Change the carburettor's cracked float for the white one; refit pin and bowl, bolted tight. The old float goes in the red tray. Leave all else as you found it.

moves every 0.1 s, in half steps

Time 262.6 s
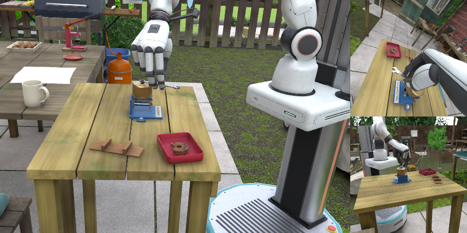C524 R492592523508600494471497404006t522553677i534582678m509580679r486561579l469559573e581478565

R502498499502500499500
R504500507492494502500
R504500512487488505500
R503500505495494503500
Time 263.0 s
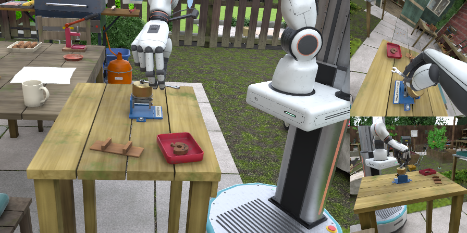C524 R492592524508599492474494404006t522553677i534582678m509580679r486561579l469559573e579478566

R501498497503502501500
R501498497504504500500t502509497i499495498m500495497
hold
hold
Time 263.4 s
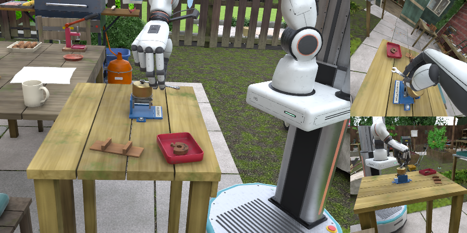C524 R492592524507600493473496404006t523553677i534582677m509579678r486561579l469559573e580478565

hold
R504496503496498502500
R505494504
R500496500504504498500
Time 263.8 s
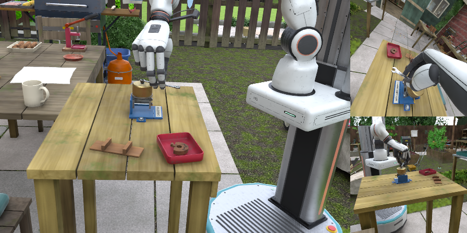C524 R492591524507599492474494404006t523553677i534581677m509579678r486561579l469559573e580478566

R496500493511508494500
R500500491509506495500
R503500496502502499500
R504498507492494502500
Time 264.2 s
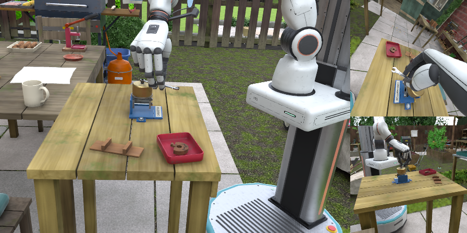C524 R492592523509600497470500405006t523553677i534582677m509579678r486561579l469559573e580478565

R504498512487488505500
R504500507493494504500
R502500499503502501500
R502498495506504499500
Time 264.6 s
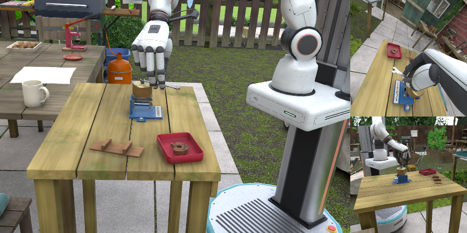C524 R492592524508599493474495404006t523553677i534582677m509579678r486561579l469559573e580478566

R501498497
hold
hold
R504498500t500509498m499496499
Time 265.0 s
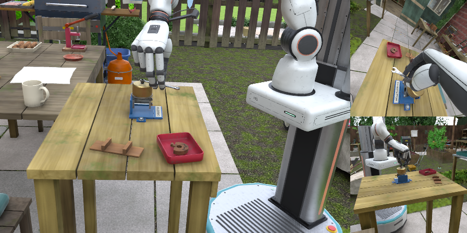C524 R492592523508600494473496404006t523553677i534582677m509579678r486561579l469559573e580478565

R506498499
R506496499
R504494500501500502500
R504494500502500504500
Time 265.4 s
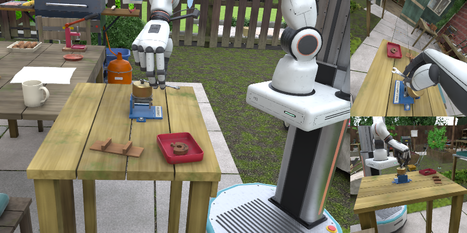C524 R492592523507600494473497404006t522552677i534581677m508579678r486561579l469559573e581478565

R504494500500500504500
R504498503496498502500
R503502505493498499500
R497502499500504496500
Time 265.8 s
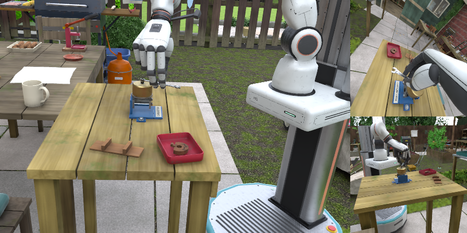C524 R492591524506600492474494404006t522553677i534581677m508579678r486561579l469559573e581478566

R495500494510508493500
R498500492508506494500
R504500498
R505500506493494504500
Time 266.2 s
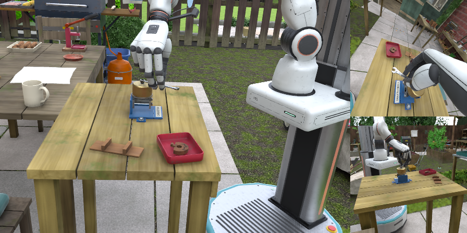C524 R492592523510599496469499405006t522552677i534581677m508579678r486561579l469559573e581478565

R504498512488488506500
R504498507495492503500
R501498497503502501500
R500498496504504500500
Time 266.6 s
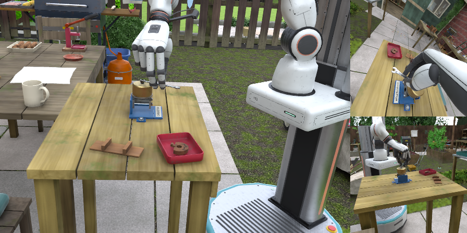C524 R492592524507599493473495404006t522552677i534581677m508579678r486561579l469559573e580478566

hold
hold
hold
R504498500
hold
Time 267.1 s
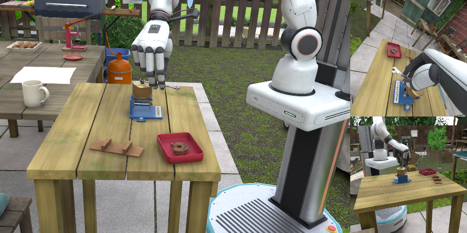C524 R492592523507600494473496404006t522552677i534581677m508579678r486561579l469559573e581478565

Rt501510497i499496499m500496498
R504496498501500502500
R504494498502500504500
R504494500
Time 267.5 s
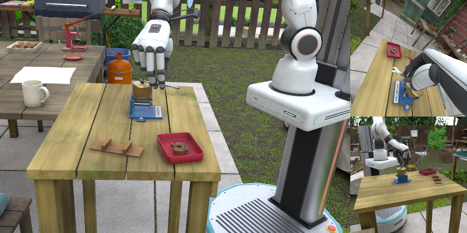C524 R492591523506600494473496404006t522553677i533582678m509579678r486561579l469559573e582478565

R505498504496498502500
R503500505493498499500
R497502499502504495500
R496502493510508493500
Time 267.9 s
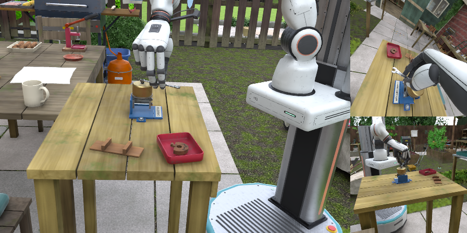C524 R492592524507600493472495404006t522553677i533582678m509580678r486561579l469559573e581478565

R499500494509506495500
R502498499502502499500
R504498507492494502500
R504498512487488505500
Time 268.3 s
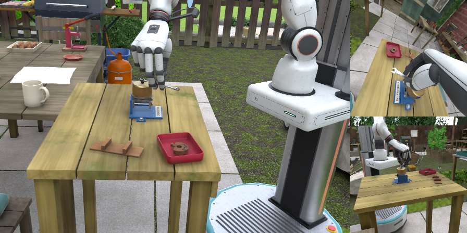C524 R492592523509599496470499404006t522553677i533582678m509579678r486561579l469559573e580478565

R501500506495494503500
R501500497503502501500
R502498495504504500500
hold
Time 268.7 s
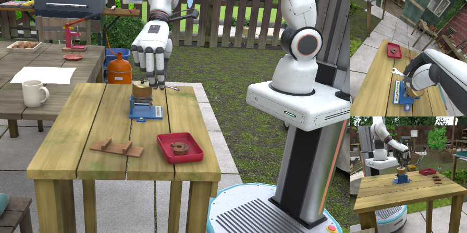C524 R492592523508599493473496404006t522553677i533582678m509579678r486561579l469559573e580478565

hold
hold
R503494501
R503492501
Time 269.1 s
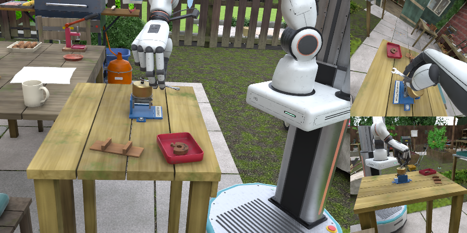C524 R492591523508600494473496404006t522553677i533582678m509579678r486561579l469559573e580478565

R503490501
R501490502
hold
hold
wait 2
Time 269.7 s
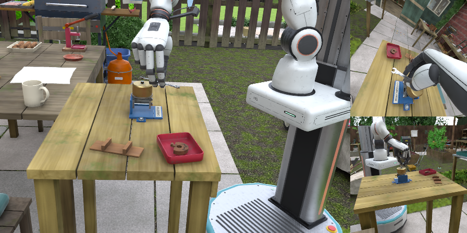C524 R492590523508600494473496404006t522553677i533582678m509579678r486561579l469559573e581478565

R502494499
R501488497
R493478483
R485472463501498497500
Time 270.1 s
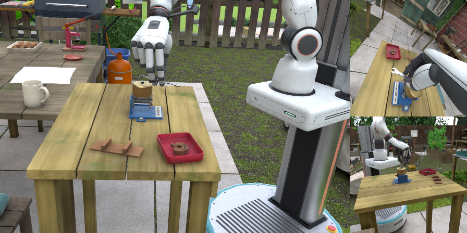C524 R492589523507600494473496404006t522553677i533582678m509579678r486561579l469559573e581478565

R474480437501496497500
R466494421499496498500
R461504412499496498500
R464510413496496497500
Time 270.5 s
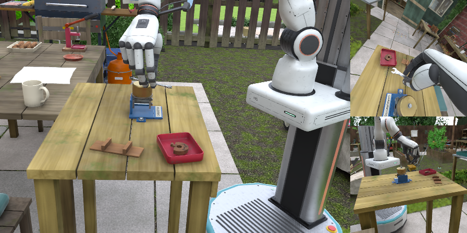C524 R484586506510599495476497403006t522553677i533582678m509579678r486561579l469559572e573482560

R466522416496496497500
R465532419497496499500
R466542421497496499500
R467546424496496500500
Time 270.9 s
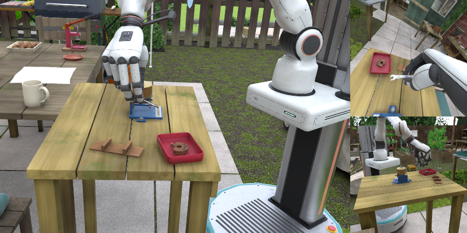C524 R476593488514599495479498402001t521557676i534582678m509577677r486561579l469559572e561491551

R469548428496496500500i499494498m500498499
R469548428497496499500t502506498
R468552426m500498499
R472550433496498502500t503505498
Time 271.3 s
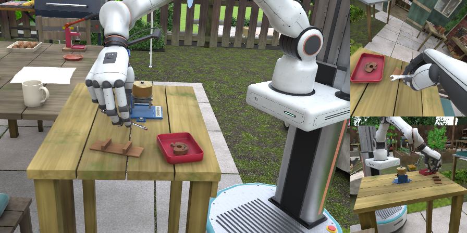C524 R469604471516599495483498402001t521557676i534581678m509576677r486561579l469559572e549505543

R481546456496498502500
R489540479
R495526494
R500512500
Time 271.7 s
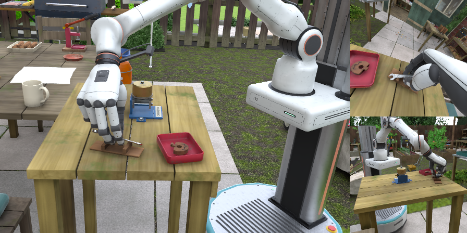C524 R466613465516598494484497401000t523559675i533578677m509575676r486561579l469559572e545513539

R501506502498500501500t499502500i500500501
Rt498499501i500502501m500501501r500500501
Rr500499503l501499502
Rr500499504l501499503
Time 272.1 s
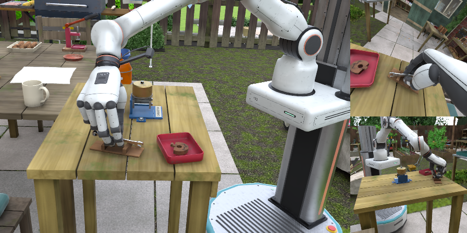C524 R466614465516598493484496401000t522558675i533579677m509576677r486560580l469559573e544513539

Rl501499503
Rr500499503l501499502
Rl501499502
R502500504
